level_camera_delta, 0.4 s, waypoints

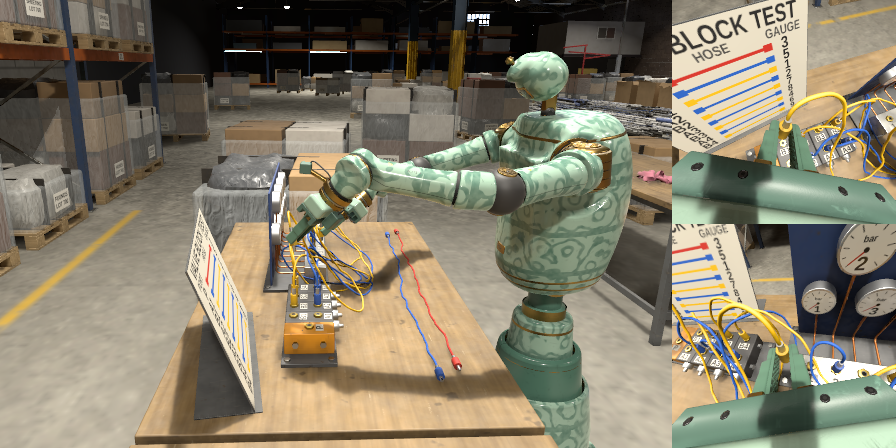R -30 437 1420, -75 59 -31, -40 -1 92, 15. L -85 356 1104, -63 74 22, 46 13 88, 15. Base. Camera 610, 0 28 96, 100 -1 0

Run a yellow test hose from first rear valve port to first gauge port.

R493561508498501503485 L478556498517487513485 B500500500
